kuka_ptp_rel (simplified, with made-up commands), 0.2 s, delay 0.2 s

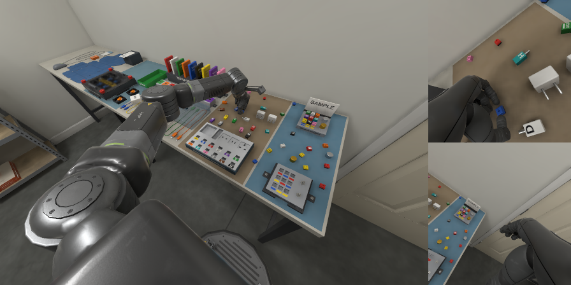R joints 131 31 -64 95 90 -115 63, 418 -128 459, 0 0 -100, 100 0 0, 96, tips 15 -12 123, 21 106 124, 4 106 125, -13 107 122, -28 104 102. L joints 84 40 -83 63 66 -61 36, 663 320 3, -16 -2 -99, -98 -15 16, 10, tips 17 -29 106, 18 -65 108, 6 -43 74, -10 -40 67, -21 -39 60. Torso joints 220. Base. Head 37 46. Camera 113 50 500, 47 42 -78, 60 -80 -7

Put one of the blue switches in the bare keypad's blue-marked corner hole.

L: PTP_REL {A1 -0.12, A2 -0.17, A3 0.03, A4 -0.44, A5 0.05, A6 0.20, A7 -0.26}
L: GRIP(10.3)
